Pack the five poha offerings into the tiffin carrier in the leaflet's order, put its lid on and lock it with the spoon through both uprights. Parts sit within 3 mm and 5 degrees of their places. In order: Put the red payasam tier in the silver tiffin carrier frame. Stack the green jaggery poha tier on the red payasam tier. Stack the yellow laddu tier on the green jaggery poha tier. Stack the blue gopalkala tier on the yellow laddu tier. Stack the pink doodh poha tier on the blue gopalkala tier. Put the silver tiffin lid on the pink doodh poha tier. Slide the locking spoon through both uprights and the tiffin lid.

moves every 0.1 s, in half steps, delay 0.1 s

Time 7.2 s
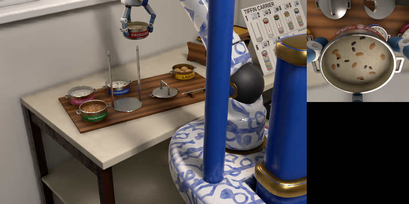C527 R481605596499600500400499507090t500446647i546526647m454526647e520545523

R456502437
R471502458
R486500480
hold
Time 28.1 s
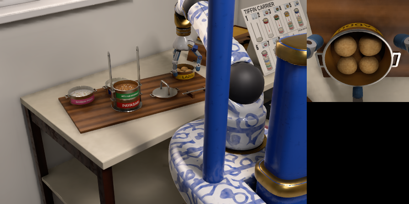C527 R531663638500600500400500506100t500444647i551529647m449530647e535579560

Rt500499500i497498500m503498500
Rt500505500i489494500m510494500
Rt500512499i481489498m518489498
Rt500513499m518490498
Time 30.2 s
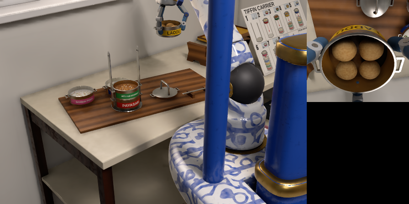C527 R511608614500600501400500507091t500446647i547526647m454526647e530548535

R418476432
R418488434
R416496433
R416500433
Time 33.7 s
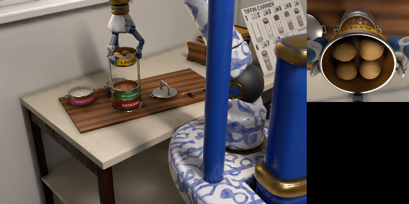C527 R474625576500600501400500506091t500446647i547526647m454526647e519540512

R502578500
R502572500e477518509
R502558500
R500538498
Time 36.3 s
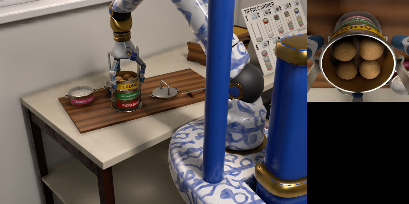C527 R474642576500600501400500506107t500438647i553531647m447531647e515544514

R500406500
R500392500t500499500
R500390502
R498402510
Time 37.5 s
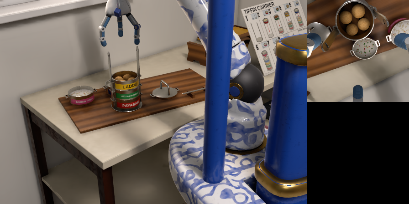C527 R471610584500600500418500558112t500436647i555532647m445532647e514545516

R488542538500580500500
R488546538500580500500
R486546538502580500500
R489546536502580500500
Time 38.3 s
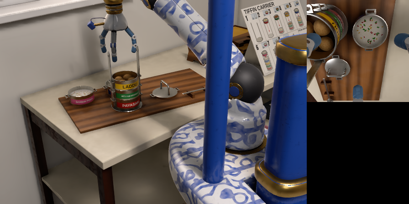C527 R466627598500600500515500599112t500436647i555532647m445532647e504560526

R494528515500558500500e482528508
R494536517502536500500
R493552519502516500500
R495572519
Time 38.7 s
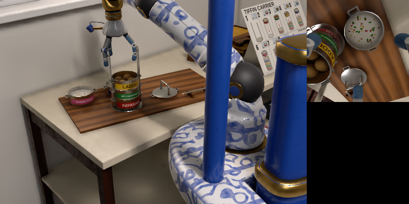C527 R465635602501600500555499583112t500436647i555532647m445532647e500568530

R496582517
R496572509
R499548504
R500522500
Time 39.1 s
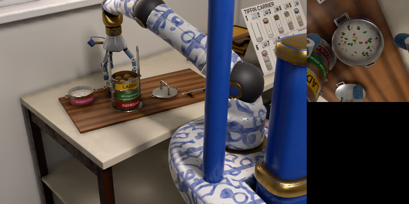C527 R464650605501600500556500583112t500436647i555532647m445532647e498574533

hold
hold
hold
hold
hold
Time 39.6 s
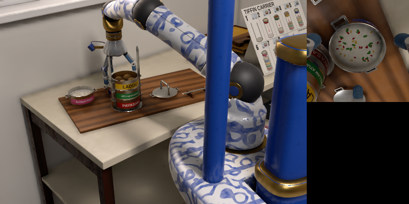C527 R464653605500600500555500583112t500436647i555532647m445532647e498575533

hold
R502514499
R503528497
R501538496
R499540498500500502500t500503500i498499500m502499500
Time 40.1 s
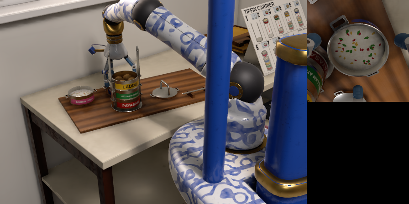C527 R464657605500600500555500583112t500436647i555532647m445532647e497576533

R500538500t500509500i494496500m506496500
R502530500t500512500i490494500m510494500
R500516500i491495500m509494500
Rt500505500i496498500m504498500
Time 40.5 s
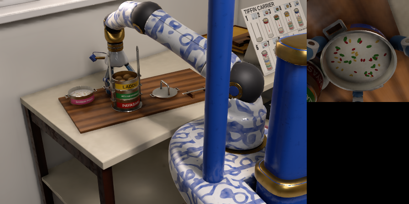C527 R464664605500600500555500583093t500446647i548528647m453527647e497578533

R500500500t500494500i499499500
Rt500500501i491494499m508496499
Rt500508500i483490498m516491498
Rt500514499i478487497m521488497
Ri479489498
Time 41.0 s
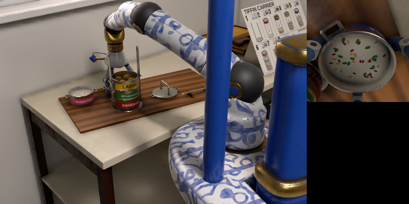C527 R464664605500600500555500583090t500445647i546526646m455525646e497578534

Rm520490497
hold
Ri480489497
R500496500
R500482498
R502462499
R503436497
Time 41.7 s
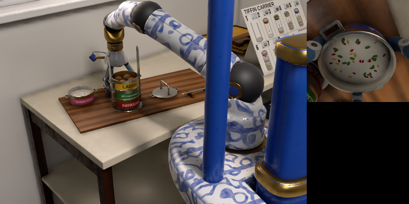C527 R464660604500600500555500583090t500445647i546526647m455525646e497576533

R503414495
R504396493e512464485
R506392491
R507392489
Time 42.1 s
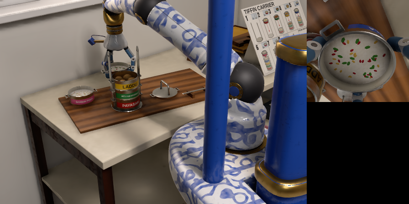C527 R465641603499600500555500583090t500445647i546526647m455525647e500569530

R508392485
R511394480
R513394474
R516402463
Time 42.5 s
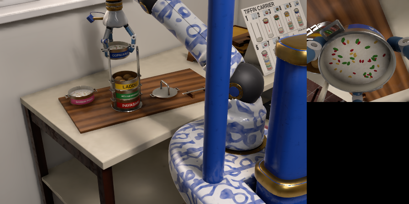C527 R466621600499600500556500583090t500445647i546526647m455525647e503562527

R519414451
R521442439500500498500
R523470434e516446430
R520490443e513458439
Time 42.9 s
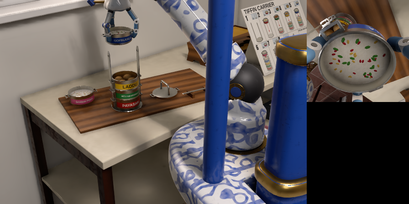C527 R471606587500600501556499583090t500445647i546526647m455525647e509548514

R517496459
R509498480i479490497m520491497
hold
hold
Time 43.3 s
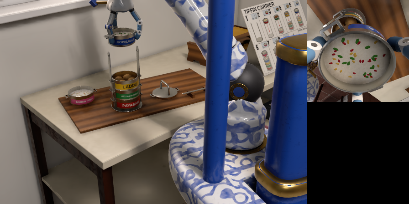C527 R473605582500600501556499583090t500445647i546526647m456525647e511544509

hold
hold
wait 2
R504506483
R508516467
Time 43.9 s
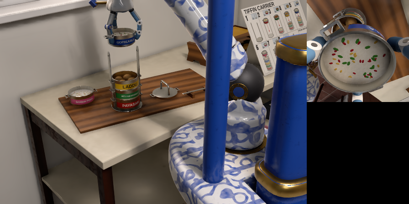C527 R473605582500600501556499583090t500445647i546526647m456525647e510545509

R508528467502502500500
R507540479
R502540490
R500530498
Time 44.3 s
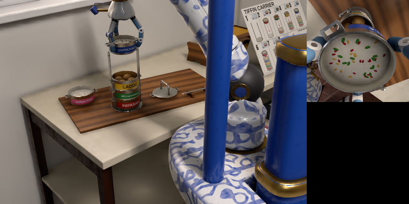C527 R474613576500600501556499583090t500445647i546526647m456525647e512542503

R500522500
R502518500
hold
R500502500
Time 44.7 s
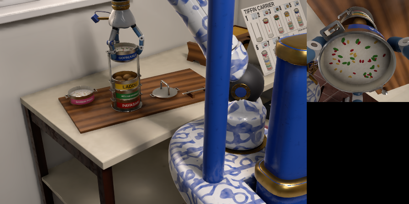C527 R474618576500600501556499583090t500445647i546526647m456525647e511542504

hold
hold
R500512500
R500532500
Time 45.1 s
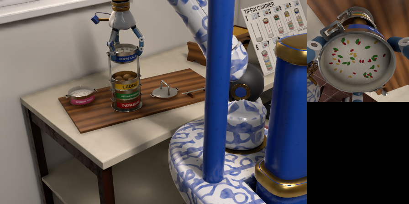C527 R474618576500600501556499583090t500445647i546526647m456525647e511542504

R500552500
R502560500
R502552499
R500538498
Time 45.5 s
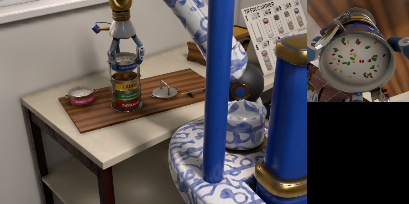C527 R474628576500600501556499583090t500445647i546526647m456525647e509544505

R500524500
R502518500
hold
hold
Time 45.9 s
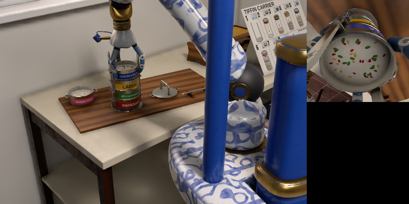C527 R474635576500600501556499583090t500445647i546526647m456525647e507546506

R500498500
Ri479491497m521492497
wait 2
R500500500t500506500i489495499m510495499
Rt500499500i500499500m500499500
Ri501500500m499500500
Rt500498500i501501500m499501500
Rt500498500i501501500m499501500
Rt500497500i502501500m498501500
Rt500497500i504502500m494504500
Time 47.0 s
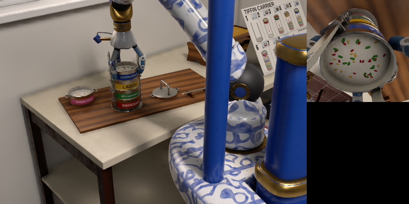C527 R474635576500600501556499583096t500442647i549527647m453526647e507546506

Rt500499500i503502500m495503500
hold
Rm499501500
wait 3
R500482500t500497500i502502500m498501500
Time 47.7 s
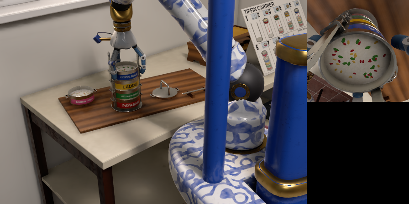C527 R474635576500600501556499583103t500441647i551529647m448530647e507546506

R500460500t500495500i504503500m496502500
R502432500e511488490
R500412500
R492402500m499501500
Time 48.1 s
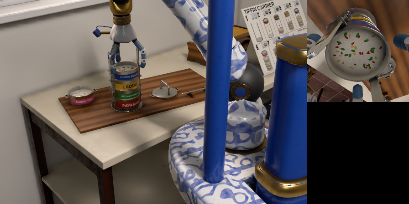C527 R475627576500600502556499583110t500437647i555531647m445531647e509544504

R485406502
R475434508498494500500
R467466510499484498500
R451496513500464498500
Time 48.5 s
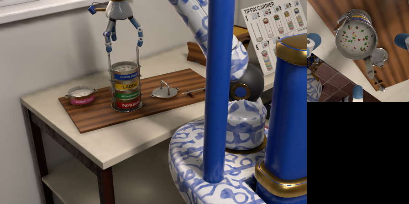C527 R472609577500600501555499583112t500436647i555532647m445532647e511542505

R441520512502444500500
R430544517504436501500
R421560519504436501500
R417570520502434500500
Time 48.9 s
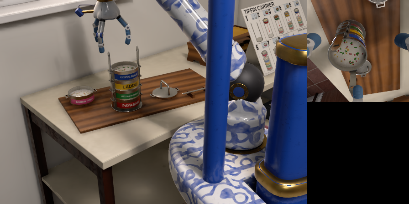C527 R460612580500600503523497597112t500436647i555532647m445532647e505549511

R421572519501432502500
R432568518503432503500
R441562514503438503500
R449564514501458502500
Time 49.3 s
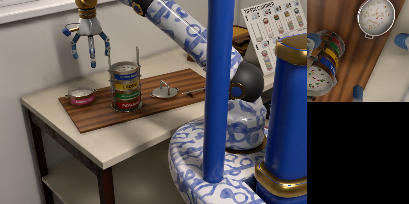C527 R443627584499600504474496597112t500436647i555532647m445532647e497563520

R453570513501480502500
R460578513
R467582510
R479568509
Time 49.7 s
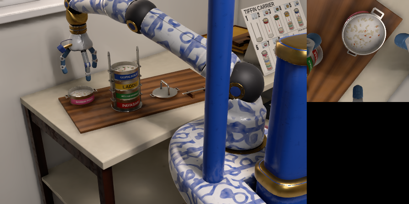C527 R433644587498600504455496589112t500436647i555532647m445532647e491581528

R490544506
R498522501
hold
hold
